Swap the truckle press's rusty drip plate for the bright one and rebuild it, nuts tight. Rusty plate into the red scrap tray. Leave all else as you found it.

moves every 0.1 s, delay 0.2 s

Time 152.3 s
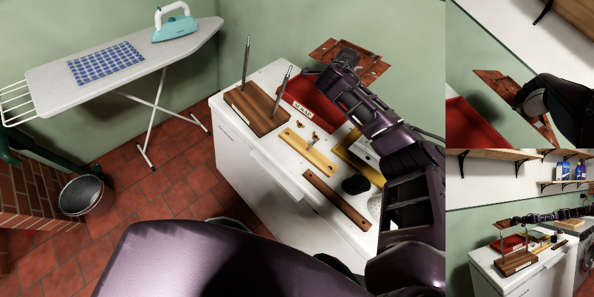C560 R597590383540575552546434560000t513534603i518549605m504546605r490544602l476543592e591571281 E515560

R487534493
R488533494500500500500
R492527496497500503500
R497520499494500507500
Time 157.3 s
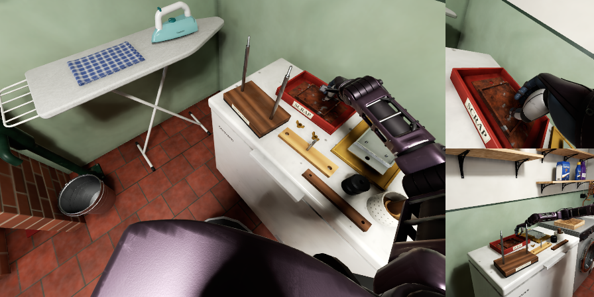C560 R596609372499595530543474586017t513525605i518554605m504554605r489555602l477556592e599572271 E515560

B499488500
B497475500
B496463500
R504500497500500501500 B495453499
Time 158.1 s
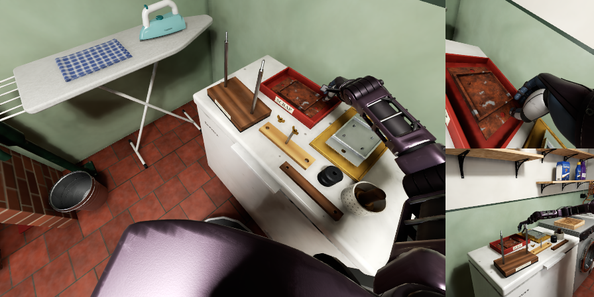C560 R597610371498595530543474586017t513525605i518554605m504554605r489555602l477556592e596572272 E515560

B496457500
B497467499
B498480499
hold
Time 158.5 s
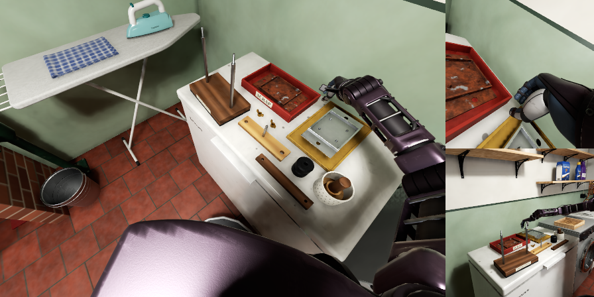C560 R596610372498595530543474586017t513525605i518554605m504554605r489555602l477556592e596572273 E515560

hold
hold
hold
hold
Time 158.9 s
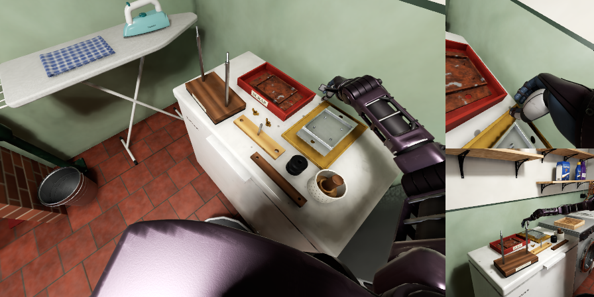C560 R596609372498595530543474587017t513525605i518554605m504554605r489555602l477556592e599572272 E515560

hold
hold
hold
hold
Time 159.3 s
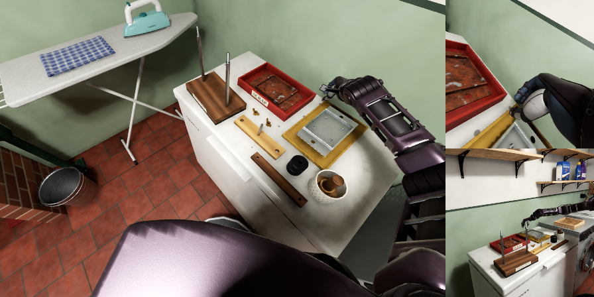C560 R596610372498595530543474586017t513525605i518554605m504554605r489555602l477556592e599572271 E515560

E488496
E463488
E428478
E395468
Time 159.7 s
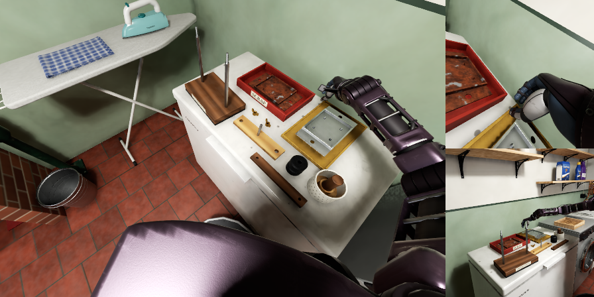C560 R594610373497595530541474587017t513525605i518554605m504554605r489555602l477556592e598572273 E514560

E375462
E371460
E385465
E415474
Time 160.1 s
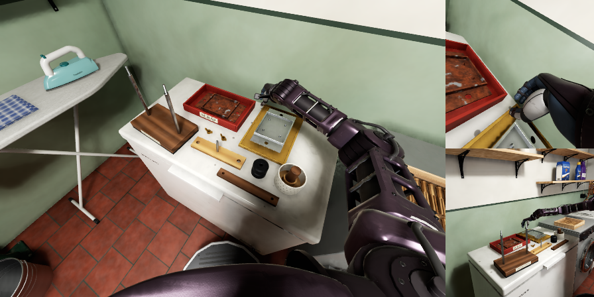C553 R530612397486595526503474597017t513525605i518554605m504554605r489555602l477556592e574575307 E491553

hold
hold
hold
hold
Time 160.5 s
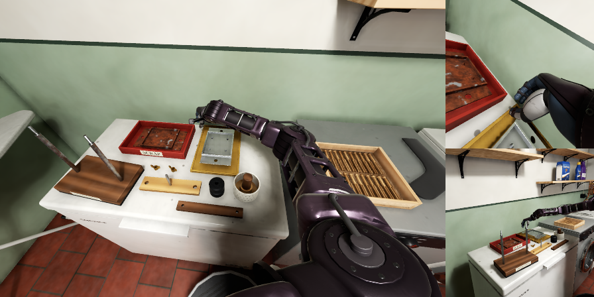C547 R471614396478595520469474592017t513525605i518554605m504554605r489555602l477556592e544577327 E471547

hold
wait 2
R507500496502494501500
R513501494503488502500
R519502493504484502500
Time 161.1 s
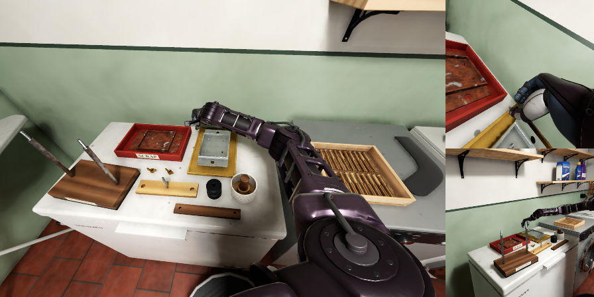C546 R469614395477595519468474591017t513525605i518554605m504554605r489555602l477556592e544577327 E470546

R520502492504482502500
R520503491505481502500
R520503491504481502500
R520503491504482502500
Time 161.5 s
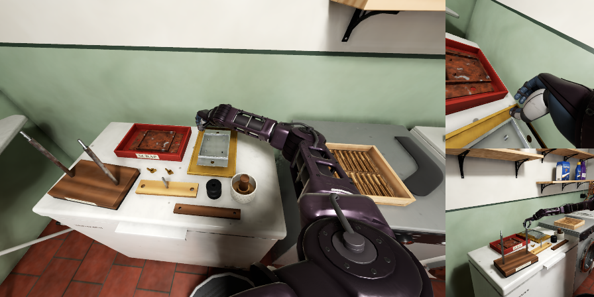C546 R475615393471594519452469582017t513525605i518554605m504554605r489555602l477556592e553576326 E470546

R521503492504482502500
R522504491505483502500
R522505491505482503500
R522505490505481503500
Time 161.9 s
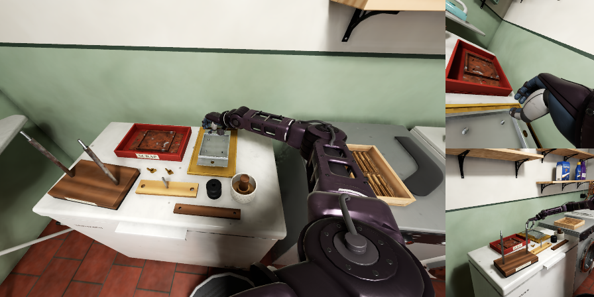C546 R483616390464592516434463565017t513525605i518554605m504554605r489555602l477556592e562572323 E470546

R521505489505481503500
R521506489505481502500
R521508489505481502500
R522509489505481502500
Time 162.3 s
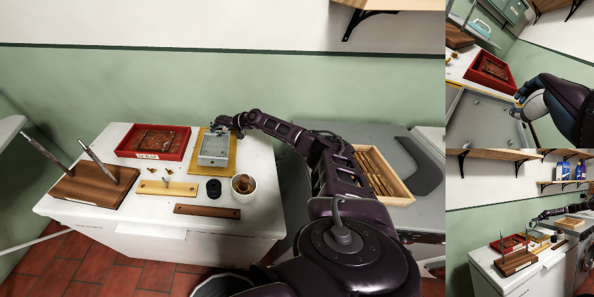C546 R492618387457590512422456545017t513525605i518554605m504554605r489555602l477556592e566578319 E470546

R522510488505482502500e496506500
R521509488504483502500e495503502
R517508490503486502500e493502503
R509505494502492501500
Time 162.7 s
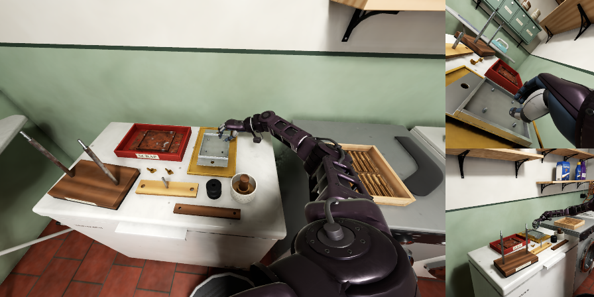C546 R501622383452587507415452520017t513525605i518554605m504554605r489555602l477556592e566582317 E470546

R503501497501497500500
hold
hold
hold
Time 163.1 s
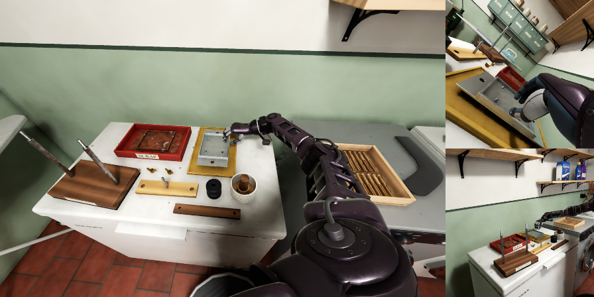C546 R506624380449586503414449508017t513525605i518554605m504554605r489555602l477556592e564583318 E470546

R499500499
hold
R499500499
R499501499
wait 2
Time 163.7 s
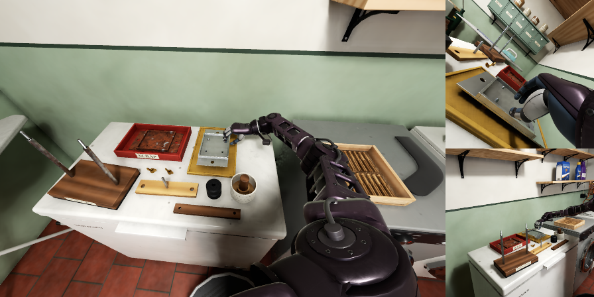C546 R506624380450586503414450508017t513525605i518554605m504554605r489555602l477556592e564583318 E470546

hold
R500507500
R500515500
R499517499
R499514499
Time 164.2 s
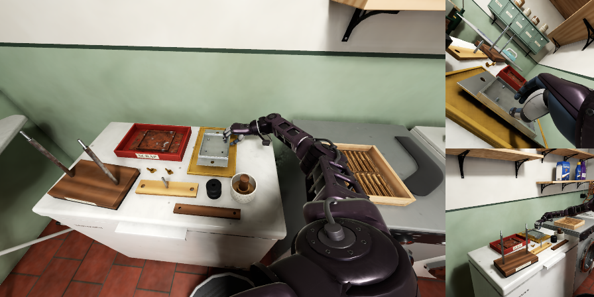C546 R506626381450586503414450508017t513525605i518554605m504554605r489555602l477556592e563584318 E470546

R500510499
R500507499
R499504499
hold
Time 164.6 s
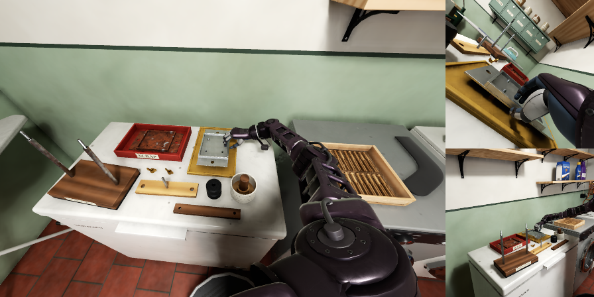C546 R506632381450586503414450508017t513525605i518554605m504554605r489555602l477556592e559586318 E470546

R500499499
Rt500505500i500496500m500496500r500495500l500495500
hold
Rt500505500i500496500m500495500r500495500l500495500
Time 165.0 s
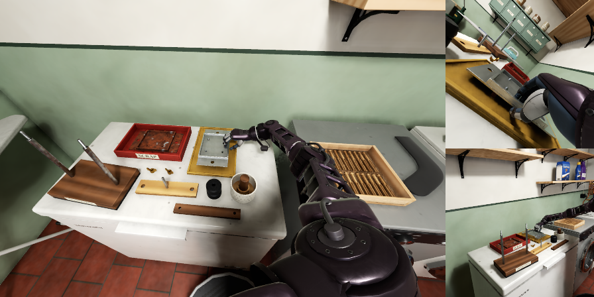C546 R506633381450586503414450508017t513525605i518554605m504554605r489555602l477556592e558587319 E470546

Rt500505500i500496500m500495500r500494500l500495500
Rt500505500i500496500m500495500r500494500l500495500
Rt500500499i500496500m500495500r500499500l500495500
Rt500500499i500495500m500501500l500495500
